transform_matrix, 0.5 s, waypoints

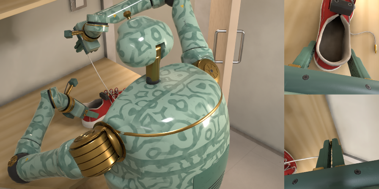R 568 -147 277, 67 -8 -73, 72 -14 68, 5. L 464 -82 59, -4 -74 -67, -100 6 0, 63. Base. Camera -557 746 1041, 55 -61 -57, -75 -66 -1
right matrix: 0.159 0.721 0.674 0.568 0.986 -0.144 -0.078 -0.147 0.041 0.678 -0.734 0.277; gripper: 0.005
left matrix: -0.046 -0.998 -0.045 0.464 -0.667 0.064 -0.743 -0.082 0.744 -0.005 -0.668 0.059; gripper: 0.063
base: 0.000 0.000 0.000

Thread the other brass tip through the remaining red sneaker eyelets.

right matrix: 0.071 0.885 0.460 0.581 0.997 -0.069 -0.020 -0.142 0.014 0.461 -0.888 0.193; gripper: 0.000
left matrix: -0.047 -0.998 -0.044 0.464 -0.666 0.065 -0.743 -0.082 0.745 -0.005 -0.667 0.059; gripper: 0.054
